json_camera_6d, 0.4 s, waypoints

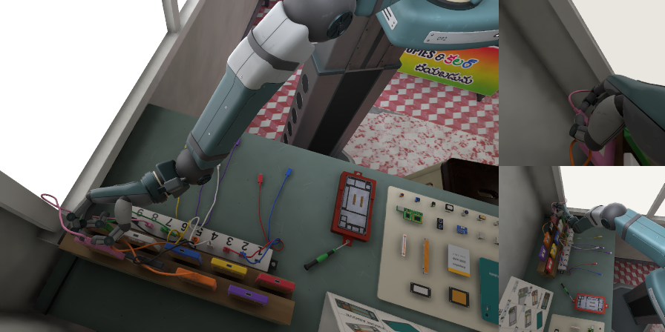R -285 137 552, -36 89 -28, -92 -38 -3, 1, tips 18 35 106, 19 57 109, 7 45 63. Base. Camera 1599, 7 -45 -89
{"arm": {"position": [-0.285, 0.137, 0.552], "rotation": [0.134, -0.244, -0.961, -0.923, -0.384, -0.031], "gripper": 0.001, "thumb": [0.018, 0.035, 0.106], "index": [0.019, 0.057, 0.109], "middle": [0.007, 0.045, 0.063]}, "base": [0.000, 0.000, 0.000]}

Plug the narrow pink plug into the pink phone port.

{"arm": {"position": [-0.284, 0.137, 0.554], "rotation": [0.133, -0.243, -0.961, -0.922, -0.387, -0.030], "gripper": 0.001, "thumb": [0.018, 0.043, 0.102], "index": [0.020, 0.048, 0.104], "middle": [0.007, 0.045, 0.062]}, "base": [0.000, 0.000, 0.000]}
